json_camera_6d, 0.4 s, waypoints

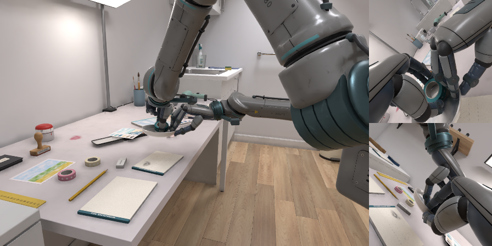R -29 26 813, -67 74 12, -73 -61 -32, 0, tips 16 43 120, 21 57 122, 5 54 123, -12 57 119, -28 54 107. L -75 6 826, -14 84 53, 7 54 -84, 39, tips 16 -21 122, 24 -76 123, 6 -75 123, -8 -29 64, -17 -31 56. Camera 340, 1 -96 -27
{"right": {"position": [-0.029, 0.026, 0.813], "rotation": [0.169, 0.299, -0.939, -0.727, -0.605, -0.324], "gripper": 0.000, "thumb": [0.016, 0.043, 0.120], "index": [0.021, 0.057, 0.122], "middle": [0.005, 0.054, 0.123], "ring": [-0.012, 0.057, 0.119], "little": [-0.028, 0.054, 0.107]}, "left": {"position": [-0.075, 0.006, 0.826], "rotation": [0.988, 0.078, 0.131, 0.068, 0.542, -0.838], "gripper": 0.039, "thumb": [0.016, -0.021, 0.122], "index": [0.024, -0.076, 0.123], "middle": [0.006, -0.075, 0.123], "ring": [-0.008, -0.029, 0.064], "little": [-0.017, -0.031, 0.056]}}

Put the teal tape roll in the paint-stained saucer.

{"right": {"position": [-0.029, 0.027, 0.811], "rotation": [0.169, 0.300, -0.939, -0.726, -0.607, -0.325], "gripper": 0.000, "thumb": [0.015, 0.063, 0.110], "index": [0.020, 0.045, 0.118], "middle": [0.005, 0.044, 0.118], "ring": [-0.012, 0.055, 0.118], "little": [-0.028, 0.054, 0.107]}, "left": {"position": [-0.075, 0.008, 0.827], "rotation": [0.988, 0.078, 0.132, 0.069, 0.543, -0.837], "gripper": 0.049, "thumb": [0.016, -0.016, 0.122], "index": [0.024, -0.082, 0.123], "middle": [0.006, -0.081, 0.123], "ring": [-0.008, -0.029, 0.063], "little": [-0.017, -0.031, 0.057]}}
